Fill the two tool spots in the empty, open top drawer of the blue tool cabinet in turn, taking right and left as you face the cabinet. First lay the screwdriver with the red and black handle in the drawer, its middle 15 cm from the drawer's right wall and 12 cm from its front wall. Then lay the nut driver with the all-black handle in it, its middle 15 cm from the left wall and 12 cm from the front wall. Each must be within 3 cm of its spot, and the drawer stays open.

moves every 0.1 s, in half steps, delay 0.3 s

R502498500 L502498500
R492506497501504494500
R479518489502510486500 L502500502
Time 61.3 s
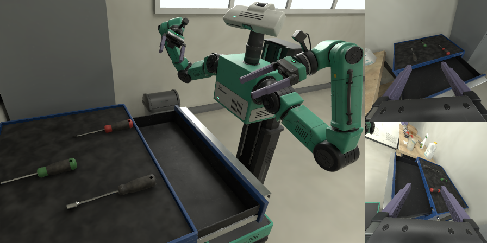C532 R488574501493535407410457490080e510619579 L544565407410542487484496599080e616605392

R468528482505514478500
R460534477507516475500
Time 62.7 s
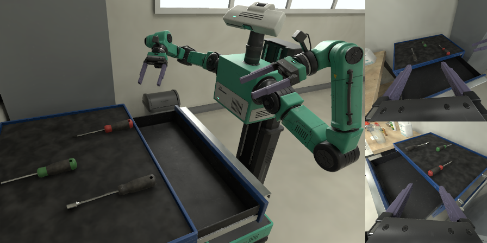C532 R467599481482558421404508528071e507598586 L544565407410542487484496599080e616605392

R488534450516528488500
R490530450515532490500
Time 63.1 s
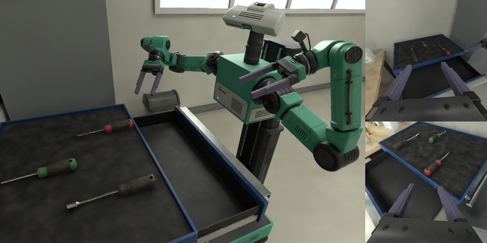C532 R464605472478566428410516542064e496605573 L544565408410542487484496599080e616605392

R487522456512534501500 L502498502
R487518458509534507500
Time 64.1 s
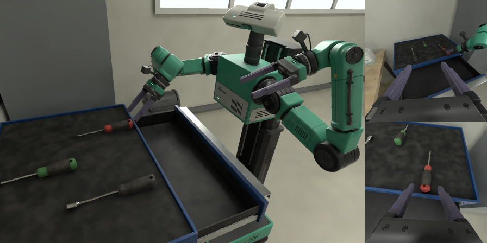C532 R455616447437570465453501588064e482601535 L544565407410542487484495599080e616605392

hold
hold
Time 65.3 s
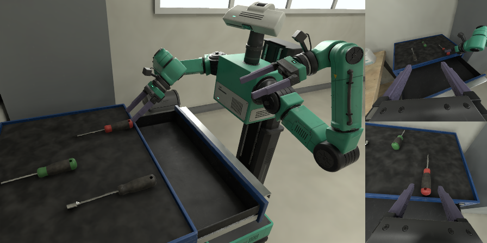C532 R454616446433567468457500590064e482600532 L544565407410542487484495599080e616605392

R469528488
R475522491
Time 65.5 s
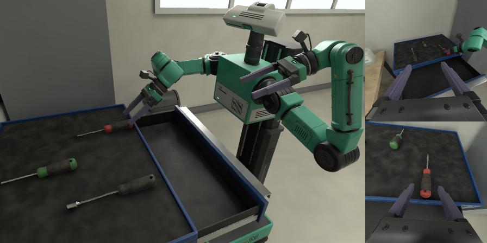C532 R452618445433567468457500590064e482601532 L544565407410542487484495599080e616605392

R483516494
R490510497
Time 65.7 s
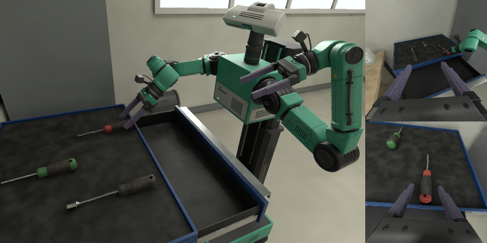C532 R447623443433567468457500590064e482602531 L544565407410542487484495599080e616605392

R496504500
hold
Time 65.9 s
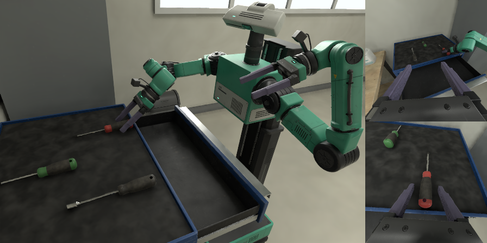C532 R444625441433567468457500590064e483603531 L544565407410542487484495599080e616605392

hold
R500498504500500500460
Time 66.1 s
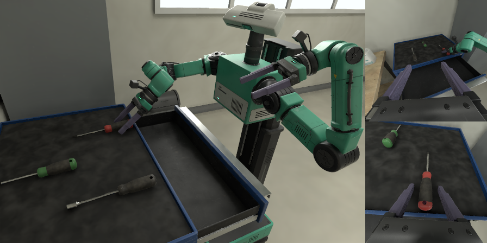C532 R443626441433567468457500590064e483604531 L544565407410542487484495599080e616605392

R500498504500500500460
R502498502498500500460
R502498502498500500466
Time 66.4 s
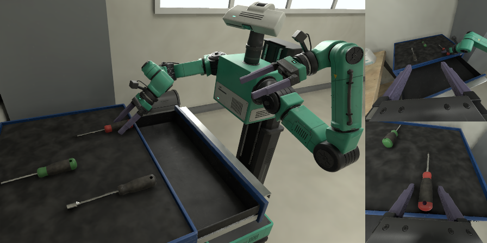C532 R443626441433567468457500590064e483604531 L544565407410542487484495599080e616605392

hold
hold
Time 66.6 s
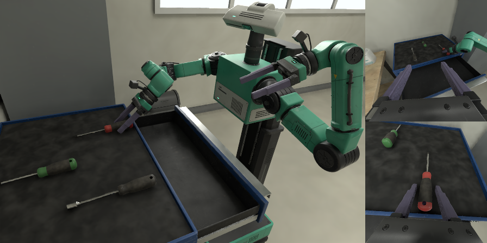C532 R443626441433567468457500590034e483604531 L544565407410542487484495599080e616605392

hold
hold
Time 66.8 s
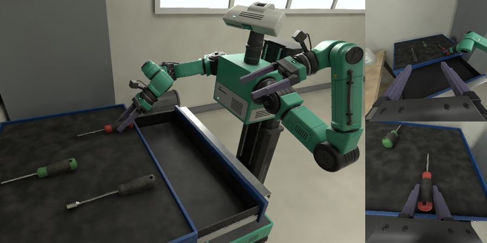C532 R443626441433567467457500590033e483604531 L544565407410542487484495599080e616605392

R504476504
R509454507500498500500
R522442515502486500500
R535442524502476498500
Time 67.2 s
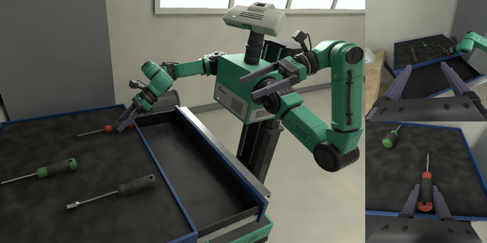C532 R443626441433567468457500590033e483604531 L544565407410542487484495599080e616605392

R545448531502468498500
R550460536502464498500
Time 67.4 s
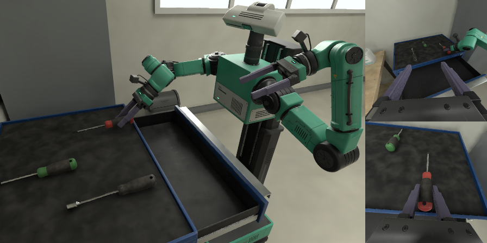C532 R445620442434567466455500589033e482602531 L544565407410542487484495599080e616605392

R554470539502464498500
R558478539504464496500
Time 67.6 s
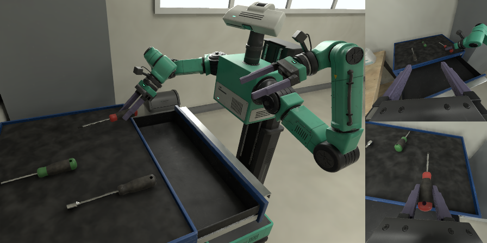C532 R448615443437568462448500585033e482600534 L544565407410542487484495599080e616605392

R562484539504462496500
R562490541504462496500
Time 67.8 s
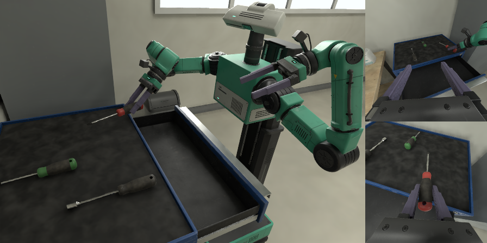C532 R455610448445568452434499575033e482599541 L544565407410542487484495599080e616605392

R561496543504462498500
R561504543502462498500
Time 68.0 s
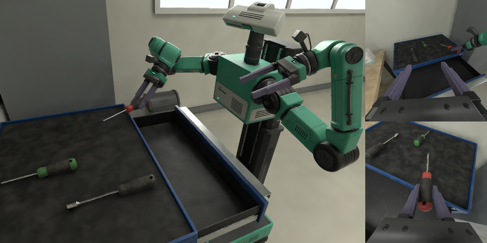C532 R461608452453570446424499565033e483599547 L544565407410542487484495599080e616605392

R560518541502464496500
R556532539504464496500
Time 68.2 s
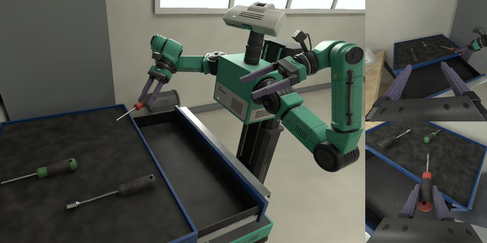C532 R466607456459571442417498556033e484599553 L544565407410542487484495599080e616605392

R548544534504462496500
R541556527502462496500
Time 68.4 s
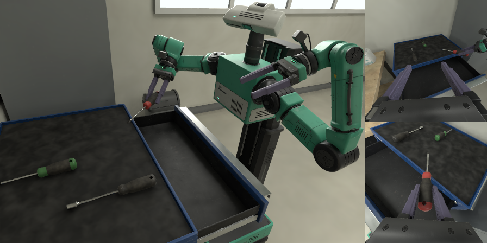C532 R473607460468571438410498544033e487600560 L544565407410542487484495599080e616605392

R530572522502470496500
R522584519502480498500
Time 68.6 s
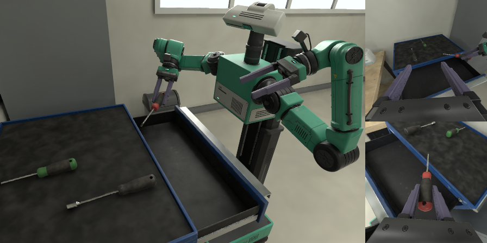C532 R480612465480573435404499528033e491601567 L544565407410542487484495599080e616605392

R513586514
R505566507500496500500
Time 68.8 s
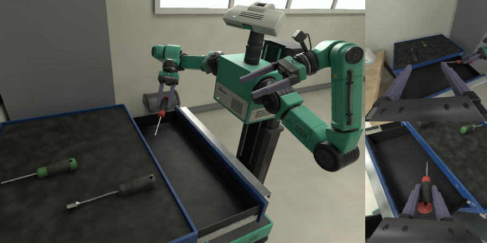C532 R484619468490574433401500514022e495602573 L544565407410542487484495599080e616605392

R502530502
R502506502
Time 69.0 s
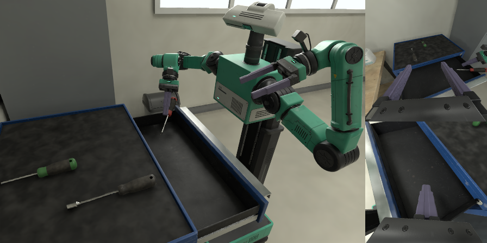C532 R486626469494574433400500509000e499603577 L544565407410542487484495599080e616605392

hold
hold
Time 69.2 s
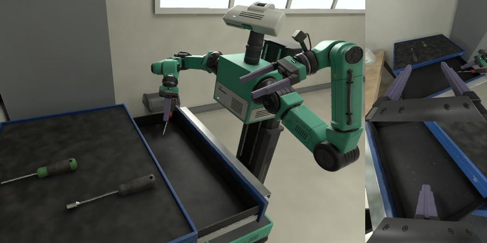C532 R486634470495574433400500507000e501603580 L544565407410542487484495599080e616605392

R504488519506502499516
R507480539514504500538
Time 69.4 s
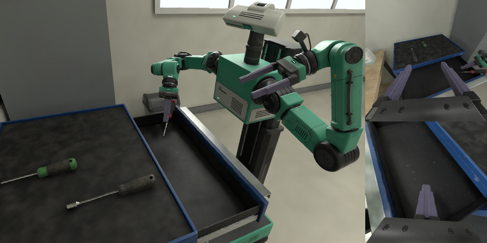C532 R486635470495574433400500507000e502603580 L544565407410542487484495599080e616605392

R510478554524506499500
R511476562530508498514
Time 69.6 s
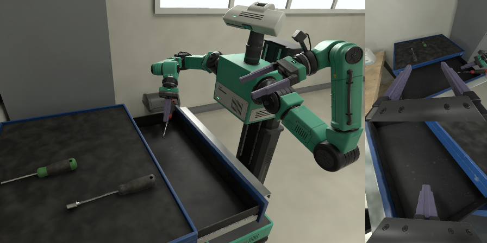C532 R487635470495575434400500507000e502603580 L544565407410542487484495599080e616605392

R510482566535508496500
R510488566535508496500
